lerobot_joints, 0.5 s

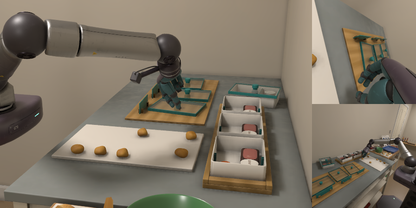R joints 39 65 76 81 -21 60 -108, 587 152 947, 36 25 -90, -53 85 2, 15, tips 15 32 124, 23 62 125, 6 62 125, -10 40 66, -21 39 59. Torso joints 631. Base. Camera 800 -1045 1322, -21 93 -30, 97 22 0
{"j1.pos": 38.6, "j2.pos": 65.3, "j3.pos": 76.1, "j4.pos": 81.2, "j5.pos": -21.0, "j6.pos": 59.6, "j7.pos": -108.3, "grip.pos": 16, "thumb_x.pos": 15.1, "thumb_y.pos": 31.6, "thumb_z.pos": 124.2, "index_x.pos": 23.4, "index_y.pos": 61.9, "index_z.pos": 125.0, "middle_x.pos": 6.3, "middle_y.pos": 62.0, "middle_z.pos": 124.9, "ring_x.pos": -9.9, "ring_y.pos": 39.8, "ring_z.pos": 66.0, "little_x.pos": -21.4, "little_y.pos": 39.2, "little_z.pos": 59.4, "t1.pos": 630.6, "forward.pos": 0.0, "left.pos": 0.0, "turn_left.pos": 0.0}

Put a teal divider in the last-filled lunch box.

{"j1.pos": 30.0, "j2.pos": 67.9, "j3.pos": 79.4, "j4.pos": 81.8, "j5.pos": -21.9, "j6.pos": 69.1, "j7.pos": -118.4, "grip.pos": 16, "thumb_x.pos": 15.3, "thumb_y.pos": 31.8, "thumb_z.pos": 123.8, "index_x.pos": 23.4, "index_y.pos": 62.1, "index_z.pos": 125.1, "middle_x.pos": 6.3, "middle_y.pos": 62.1, "middle_z.pos": 125.0, "ring_x.pos": -10.0, "ring_y.pos": 39.9, "ring_z.pos": 66.2, "little_x.pos": -21.4, "little_y.pos": 39.4, "little_z.pos": 60.0, "t1.pos": 630.6, "forward.pos": 0.0, "left.pos": 0.2, "turn_left.pos": 0.0}
